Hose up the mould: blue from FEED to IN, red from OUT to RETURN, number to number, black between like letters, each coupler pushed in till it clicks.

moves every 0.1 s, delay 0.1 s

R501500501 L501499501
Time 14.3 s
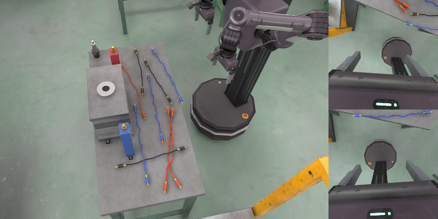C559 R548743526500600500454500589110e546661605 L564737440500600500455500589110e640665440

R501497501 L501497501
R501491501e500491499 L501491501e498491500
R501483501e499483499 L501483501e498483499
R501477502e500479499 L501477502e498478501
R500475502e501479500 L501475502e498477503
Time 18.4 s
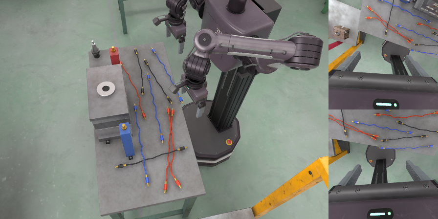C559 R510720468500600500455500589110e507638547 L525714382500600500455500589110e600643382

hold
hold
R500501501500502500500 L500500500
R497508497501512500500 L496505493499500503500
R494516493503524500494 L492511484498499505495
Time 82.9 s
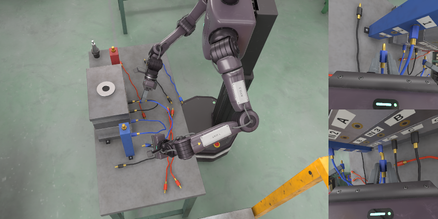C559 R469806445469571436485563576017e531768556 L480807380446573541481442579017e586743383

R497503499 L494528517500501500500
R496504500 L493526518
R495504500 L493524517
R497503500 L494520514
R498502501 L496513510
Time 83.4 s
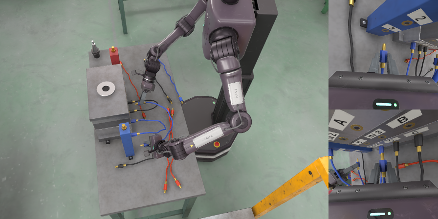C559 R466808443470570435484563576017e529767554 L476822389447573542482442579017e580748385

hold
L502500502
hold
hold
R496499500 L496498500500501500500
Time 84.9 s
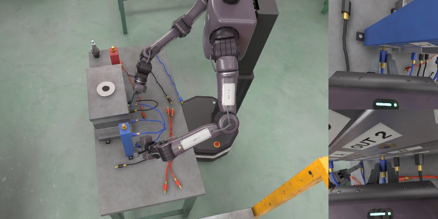C559 R454809441469570435484563576017e523763547 L465825388448574544483441579017e567750384

R476500496 L477499496499498503500
R472500495499503503500 L474499495
R471500494 L472499494
L474499495499497504500
R474500494 L476499495
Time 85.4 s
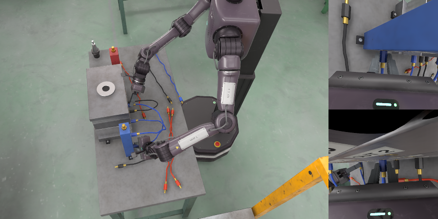C559 R453809441470570436483562576017e521760543 L463825388448574543483442579017e561751384

R483500496498504502500 L485499497500498503500
R492500498498503502500e503503508 L494499499500499502500
R493500499e502502507 L495499499
R492500499499502502500e501501501 L494499500500499501500
hold
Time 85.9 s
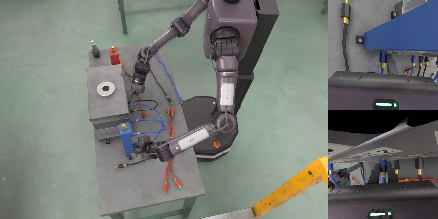C559 R453809441470570435483563576017e521761546 L463825388448574543483442579017e563750384

hold
R496500500499502501500 L496499500
R501500501 L500499501500500501500
R502500501 L501499501
hold
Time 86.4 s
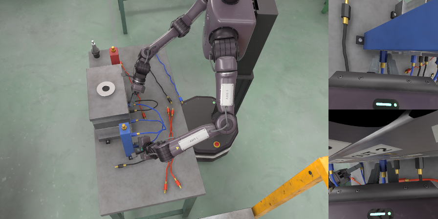C559 R453809441469569435483563576017e522762547 L463825388448573544484441579017e565750384

R502500502500501500500
hold
hold
R502500501500501500522 L501499501500500500522
hold
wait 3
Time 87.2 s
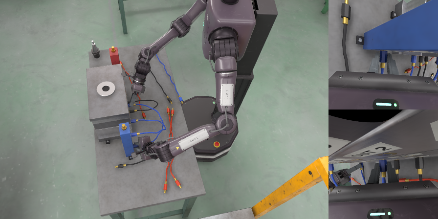C559 R453809441469569435484563576021e522762547 L463825388448573544484441579021e565750384

hold
R503496504500501502500 L504496500500498501500
R506491509499503504500 L509490497499497504500
R510486511499505505500 L514481491498496506500
R512482512499505506500 L518472485498496506500
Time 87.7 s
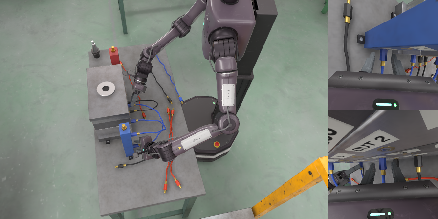C559 R454807442466568436484563576039e525764550 L465823387445572542483441579039e569750384

R513482510499504505500 L518465481499497505500
R512485508 L516461480500498503500
R507491510501502500500 L510457485497499501500
R501498517503504499500 L501453495494499501500
R496505528504508499497e502500513 L493453510490499502497
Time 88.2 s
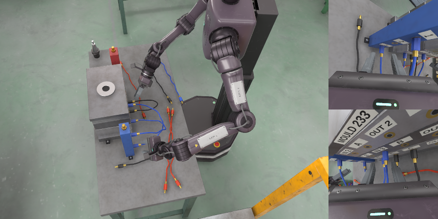C559 R460800448457566438485562577039e530767558 L473804377438570536483443580039e583744383

R490513539506511498500 L488456526486499503497
R487518546507513497500 L486464539483498503500
R486519550508515497500 L487476548481498503500
R487520552508516497500e504498516 L488488554482499503500
R488520555508516496500e503498516 L490499557482500501500
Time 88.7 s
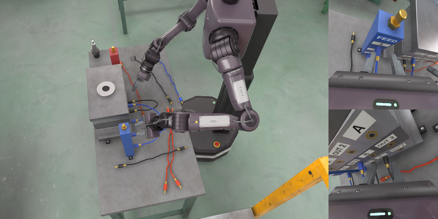C559 R454807469449574457505553585036e533768567 L466783393434574514482467593036e586744383

R489521558509517495500e505499515 L491509557483500499500
R491520559508518495500e506499513 L493515553484500498500e462522508
R492520559508519495496 L493519551484501496496e459538525
R492518560508519495500 L493522555483501494500e451535529
R490516558507519495495 L493524554482501493500e447524527
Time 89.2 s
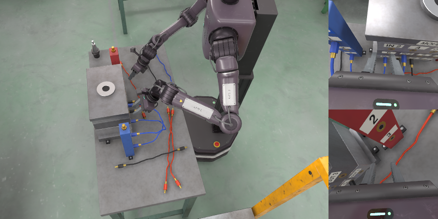C559 R447818501446583487538538585036e536767575 L460789423437577489482499598032e568752385

R487514554506519495500 L495525551481500492500e444516527
R484511549506519495500 L496527545480499492500
R479508546506519495500 L498530538479499492500
R475505543506519495500 L499532527477498492497
R473501537505518495500 L501534509477497493500
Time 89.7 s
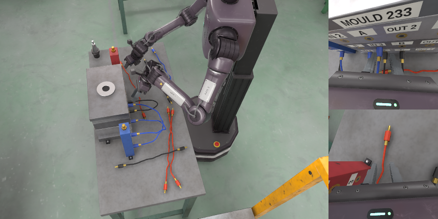C559 R438826530456588516570523568031e534766575 L456804448449576459483538591032e537760401

R474498528503516495497 L502532494479497494500
R480497518502511496497 L503526485485498495500
R488497510501507497497 L503517484491498497500
R495497504501503499497 L503508491496499499500
hold
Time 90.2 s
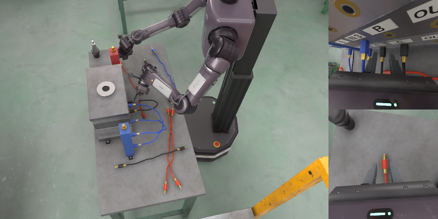C559 R426826544470590531586512549028e523762566 L456819446460563433485567572029e525760412

hold
R501499501
hold
hold
R501507500 L499503496500498498500
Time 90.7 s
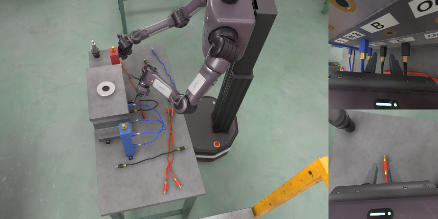C559 R425826544470590531586512549028e522761566 L456820445460562433485568572029e525760412

R501515499500499500500 L497507493500497496500
R501519498 L496509491501496496500
R501518499 L496508491501496496500
R501515500 L497507492501497496500
R502511500 L499505495500497497500
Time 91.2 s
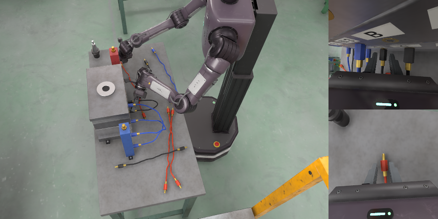C559 R425835543470590531586512549028e521761564 L454824441469566431485568572029e525761414

R502505500 L500502497
hold
hold
R501499500500500500473 L501499500500500500472
hold
hold
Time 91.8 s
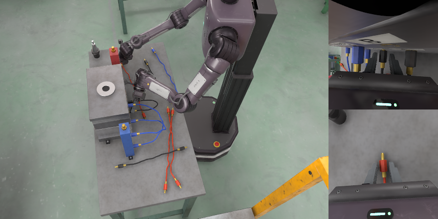C559 R425837543470590531586512549028e521761563 L454825440472566431485569571029e525761415

hold
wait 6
R502499500
hold
hold
R501499500
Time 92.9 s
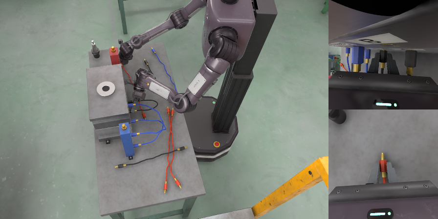C559 R425837543470590531586512549016e521761563 L454825440471566430485569571017e525761415

hold
L500499500
L497499500500500501500
L493499499
L487499498500501502500
L482499496
L478499495501502503500
L476499495
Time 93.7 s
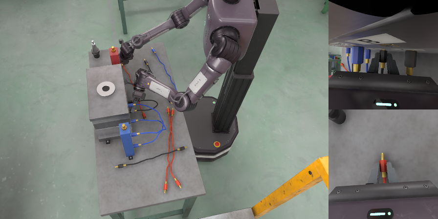C559 R426837543469590531586512550016e521761562 L454825440472565430485569571017e523761417

hold
L478499495
L486499496501502503500
L493499498501501502500
L494499499
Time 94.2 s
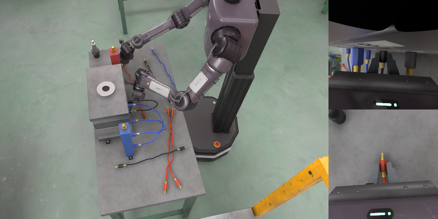C559 R426837543469590531586512550016e520760562 L453825440472566430486569571017e523761417

L494499499
hold
hold
L497499500
L501499501501500501500
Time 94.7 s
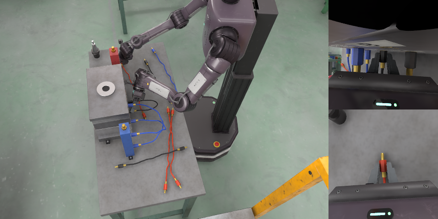C559 R425837543470590531586512549016e520761562 L453825440472566430485569571017e524761416

L502499501501500501500
hold
hold
L502499501501500501521
hold
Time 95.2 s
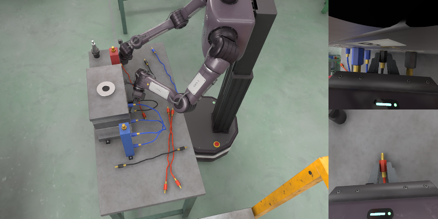C559 R425837543470590531586512549016e521761563 L453825440472566430485569571017e524761415

hold
hold
hold
hold
R499495504500497500500 L502496503499501501500
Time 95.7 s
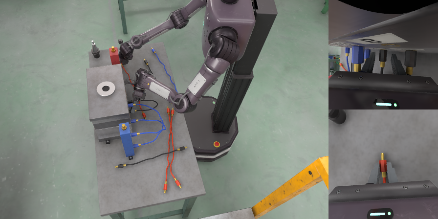C559 R425837543470590531586512549016e521761563 L454825440471566431485568572038e525761415

R495488511501493499500 L505491509499503504500
R490488521501488498500 L507483518501503507500
R484493531502482497500 L508476529504500509500
R481497537503479496500e484483514 L507474535508494509500
R480496538504478496500 L504478537511486509500
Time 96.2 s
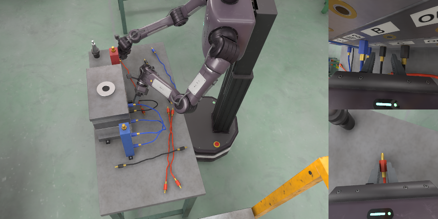C559 R421834552467590527576508565016e520759568 L456818448463565433480565573038e525761414

R483495533503481497500 L502488530513480509500
R488495524502486498500 L503500520513476509500
R494495514502491499500 L506509510513474508500
L508513506512474508500
R502498500 L508513506511473508500
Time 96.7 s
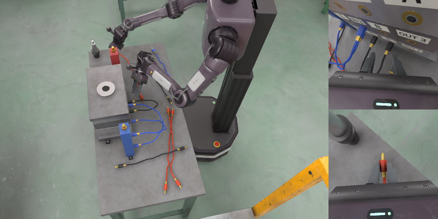C559 R412832567464591521552501585016e513751574 L458814462477574437442541570038e526765426

L508511507510473508500
L508510508509473508500
L507508509509472508500
L505507509508472508500
L503507507507472508500
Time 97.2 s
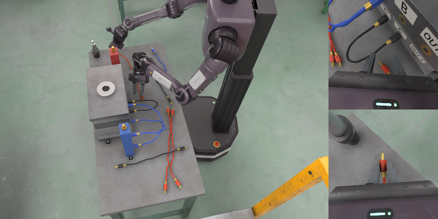C559 R412832567464591522552500585016e514751574 L461821467496583445408519535038e528768433

L502508506506472508500
L502509507505472508500
L502508507505474507500
L501506506504479506500
L502503504502487504500
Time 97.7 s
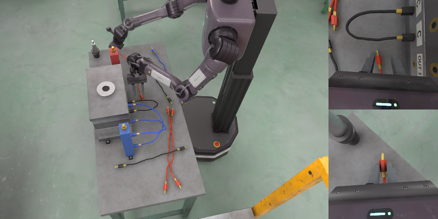C559 R412832567464591522552500585016e514751574 L462825471510589456401503484038e528768439

L502501501501495502500
hold
hold
hold
hold
hold
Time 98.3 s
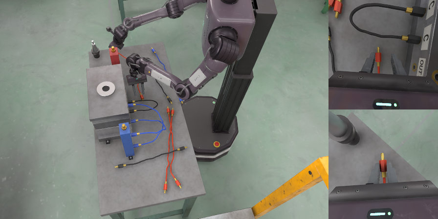C559 R412832567464591522552500585016e514751574 L462827472512591460404500472038e528769440

L500499499
hold
L501499499
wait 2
L506506503500495500500
L510513506500491500500
L508517505500494500500
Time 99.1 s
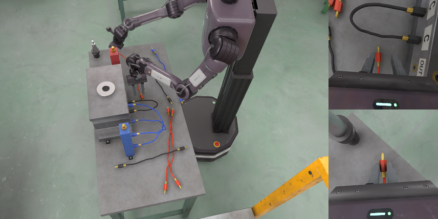C559 R412832567464591522552500585016e514751574 L463828473513591460405500469038e528769441

L504519502500497500500
L502517501
L501513499
L501507499500500501500
hold
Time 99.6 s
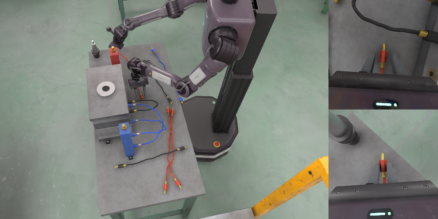C559 R412832567464591522552500585016e514751574 L465837474516590461407501463038e529769445

hold
L501499499500500500462
hold
hold
hold
hold
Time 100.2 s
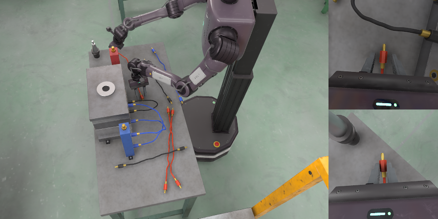C559 R412832567464591522552500585016e514751574 L465838474516590460407500463038e529769445

hold
hold
hold
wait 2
R501497499500499500500 L500491499500502500500
R501494496499498501500 L500483498500504501500
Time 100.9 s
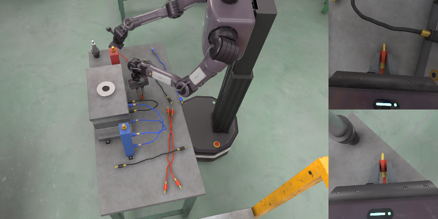C559 R412832567464591521552500585016e514751574 L465837474516590460407500463017e529769445

R501488490497495502500 L501479495499510502500
R503483485494491503500 L501479492497517503500
R505478479492488504500 L499482492496523504500
R507476475491487504500 L498487492496526506500
R510476471491487504500 L497491494497528507500
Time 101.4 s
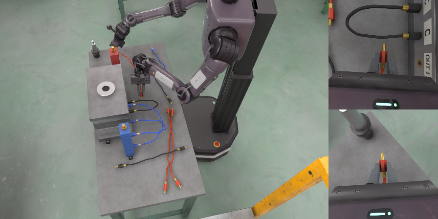C559 R413824560457590507538511592016e518754579 L464827472497589454400493493017e530769435

R514477468490487504500 L496494497499528507500
R518478467490488503500e511505507 L495496500500527507500
R520479467490488502500 L494498502501527508500
R522480466490488502500 L493500504503527508500
R524481465490489501500 L493501505505527507500e501487470
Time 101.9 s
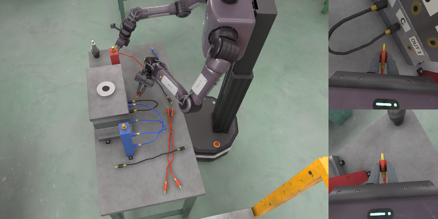C559 R422812543453586479514530594016e526757584 L462825471461585464413479545017e531766417

R526480465491489500500 L494501505506527506500
R527479465490489500500 L496501505506527504500
R529479466490489500500 L498501504506527503500
R530478468490489500500 L499500504506528502500e503483474
R530479470491489499500 L500498503506527501500e502483477
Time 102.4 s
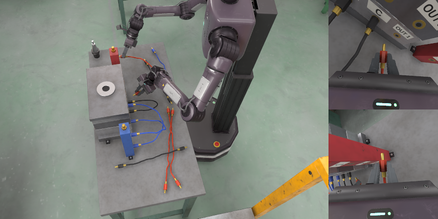C559 R437801524460580455495547588016e532761584 L459826474444583499449466579017e533758400

R529480472492490499500 L500497502506525499500
R524483477493492499500e501499504 L502496502505520498500
R518488484495494499500e498494509 L503496501503514498500
R509493492497497499500e497495506 L501497501501507499500
R503497498 L500499500
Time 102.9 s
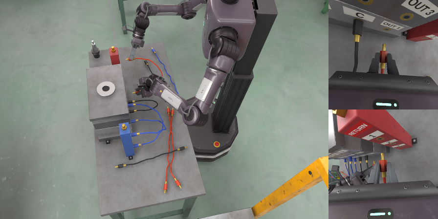C559 R449792512469574440483558580016e534762585 L459825475450583526480460589017e534750391

L500500500500500500500
hold
R500499500 L500499500
R495499499 L496499500
R489499498 L490499499
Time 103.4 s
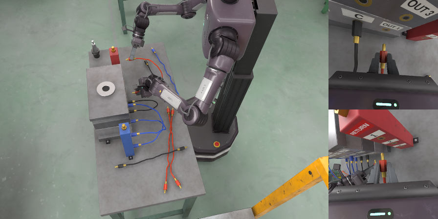C559 R449792511469574440483558580016e534761586 L459825475450583527481460589017e534750391

R485499498 L486499498
R483499498 L484499498
R486499497 L486499498
R489499498 L489499498
R489499498 L489499498
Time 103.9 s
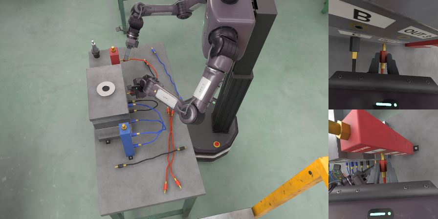C559 R441792510470574440483558580016e528759582 L451825473451583527481460589017e531751393

R487500497 L487499497500500501500
R483500496500501501500 L483499496
R478500496499502502500 L477499495500499503500
R475500495 L475499495500498503500e490498506
R474500495499503503500 L471499494500497504500
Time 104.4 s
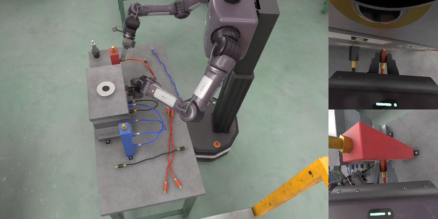C559 R436792509470574439482558579016e522757579 L447825473451583527482460590017e529751395

R476500495 L470499494
R477500496499503503500 L471499495
R474500495499503504500 L475499495
R472500494 L480499496500498503500
R481500496499503503500 L487499498501498502500
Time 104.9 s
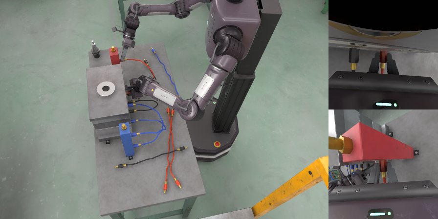C559 R436792509471574440483558580016e520755578 L446825473451583526481460590017e527751397

R491500498499502502500 L494499499501499501500
R494500499 L495499499
hold
hold
hold
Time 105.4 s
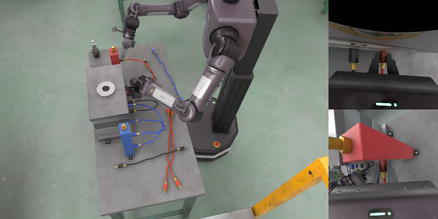C559 R436792509471574439483558579016e522757580 L446825473451583527481460590017e528751395

R496500499500501501500 L497499499
R501500500 L501499500
R502500500 L502499500
L502499500500500500500
hold
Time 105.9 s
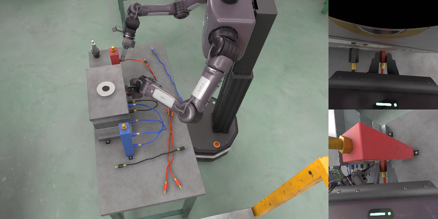C559 R436792509470574440483558580016e523757580 L446825473450583527481460590017e529751395

hold
hold
hold
R502500500500500500522 L502499500500500500522
hold
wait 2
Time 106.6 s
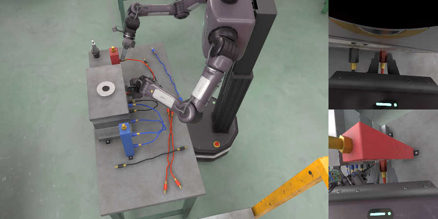C559 R436792509470574440483558580016e524757580 L446825473451583527481460590025e529751395

hold
hold
R502496503499502502500 L503496499500499502500
R506491507499504505500 L508489497499497505500
R509489509500508506500 L515483493497492506500
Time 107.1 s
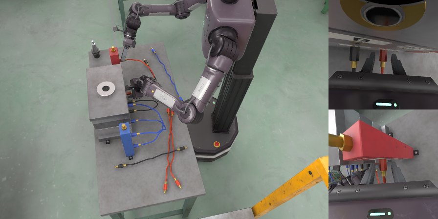C559 R437791510467573440483558580038e525758581 L447824472448582526481460589039e530750394

R510492507502513506500 L520479489495486506500
R508498503505517505500 L522481485494481503500
R506502499506521503500 L523485482494476499500
R505502498506523501500 L524490481494473497500
R508500500506523500500 L527493481494472496500
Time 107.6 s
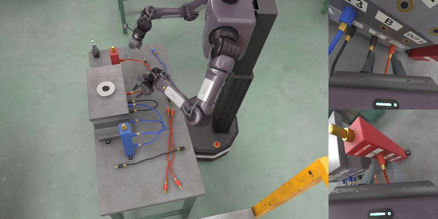C559 R441790512445573459504551586038e538764584 L459814465441581498453467582039e536750390

R511497503506523500500 L529494481494472495500
R513496505506523499500 L530496482495472495500
R514496505506520498500 L528497485496474495500
R513497504505516498500 L523497488497479495500e513516517
R509498503503510498500 L516498492498486497500e509511512
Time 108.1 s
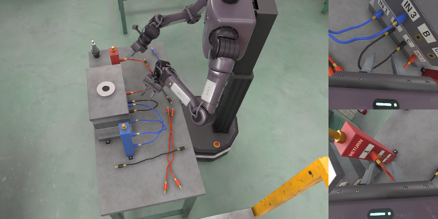C559 R447788514437577492540541582038e541766581 L474812455459584465416479550039e545760398

R504499501501504499500 L508499497
hold
hold
R501499501
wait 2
L500499501
